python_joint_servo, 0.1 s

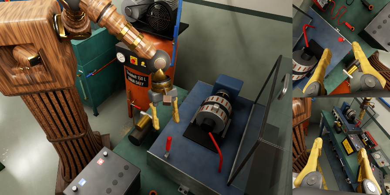R joints 146 36 13 126 46 -43 25, 368 -96 1263, -3 92 -39, 96 14 26, 100. L joints 133 5 -45 95 68 -40 107, 507 518 1203, 40 8 -92, 18 -98 -1, 60. Torso joints 595. Camera 883 366 1712, -70 15 -70, 20 98 1
right.servo_j([2.544, 0.624, 0.220, 2.196, 0.801, -0.752, 0.436])
right.gripper.move(0.100)
left.servo_j([2.320, 0.093, -0.792, 1.653, 1.178, -0.705, 1.861])
left.gripper.move(0.060)
torso.move(0.595)

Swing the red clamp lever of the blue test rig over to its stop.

right.servo_j([2.542, 0.623, 0.222, 2.195, 0.802, -0.752, 0.437])
left.servo_j([2.287, 0.118, -0.767, 1.623, 1.198, -0.684, 1.851])
left.gripper.move(0.054)
